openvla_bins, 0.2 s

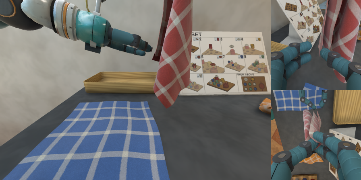R 79 -313 143, 0 92 39, -1 -39 92, 0, tips 0 -4 145, 12 3 148, -12 2 146. L 21 -111 237, 91 13 39, 32 37 -87, 14, tips 0 16 145, 12 -15 147, -12 -15 147. Base. Head 0 23. Camera 975, 0 -92 -39

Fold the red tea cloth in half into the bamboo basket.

128 128 128 128 128 128 0 128 128 128 128 128 128 128 128 128 130 128 129 128 128 128 29 128 128 128 128 128 128 128 128 128 128 128 128 128 128
